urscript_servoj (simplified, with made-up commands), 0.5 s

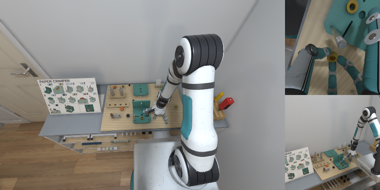R joints -5 34 132 27 12 5, 436 59 74, 5 10 -99, 90 -44 0, 19, tips 0 -17 146, 99 -32 141, 10 14 146, -10 14 147, -94 -31 142. Torso joints 768. Base. Camera 17 184 905, 59 -3 -81, -5 -100 0
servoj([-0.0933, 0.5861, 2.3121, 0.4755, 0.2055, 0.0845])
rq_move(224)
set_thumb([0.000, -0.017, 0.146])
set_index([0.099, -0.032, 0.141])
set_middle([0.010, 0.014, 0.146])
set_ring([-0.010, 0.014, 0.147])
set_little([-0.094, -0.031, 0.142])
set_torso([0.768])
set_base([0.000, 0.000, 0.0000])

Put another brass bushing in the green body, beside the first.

servoj([-0.2616, 0.3158, 2.2989, 0.1391, 0.4397, 0.8604])
rq_move(249)
set_thumb([0.000, -0.002, 0.137])
set_index([0.096, -0.031, 0.142])
set_middle([0.002, 0.003, 0.139])
set_ring([-0.002, 0.002, 0.139])
set_little([-0.089, -0.029, 0.145])
set_base([0.000, 0.000, 0.0002])
